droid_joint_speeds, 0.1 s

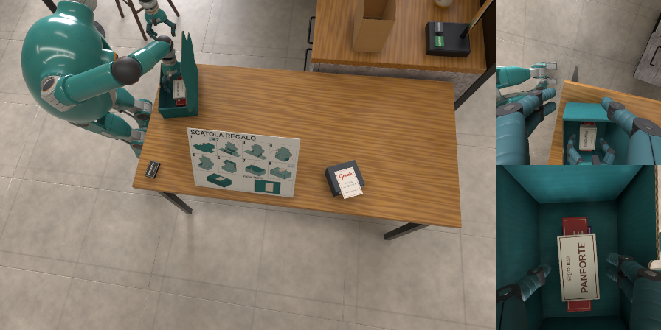R joints 130 32 -113 101 -72 69 82, 425 -50 51, 0 -26 -97, -100 -3 1, 81, tips 0 -50 146, 12 48 147, -12 48 146. L joints 122 74 -89 128 -73 79 79, 375 163 164, 0 0 -100, 100 2 0, 66, tips 0 42 146, 12 -41 147, -12 -41 147. Torso joints 437. Base. Camera 848 -910 1364, -8 33 -94, 100 -1 -8

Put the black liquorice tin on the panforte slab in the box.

[0.00, 0.00, 0.00, 0.00, 0.00, 0.00, 0.00, 0.33, 0.000, 0.000, 0.000, 0.000, 0.000, 0.000, 0.000, 0.000, 0.000, 0.00, 0.00, 0.00, 0.00, 0.00, 0.00, 0.00, 0.47, 0.000, 0.000, 0.000, 0.000, 0.000, 0.000, 0.000, 0.000, 0.000, 0.000, 0.000, 0.000, 0.00]
